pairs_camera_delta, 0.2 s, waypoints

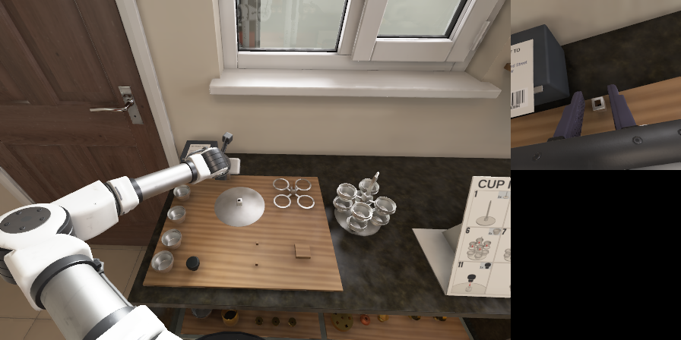R -98 -10 845, 5 3 100, 100 6 -5, 32. Base. Head -15 43. Camera 635, 0 -73 -68

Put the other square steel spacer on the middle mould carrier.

position x=-1 y=+12 z=+12 rotation rx=+0.0 ry=-0.2 rz=-0.1 | base forward=+0 left=+0 turn_left=+0.0
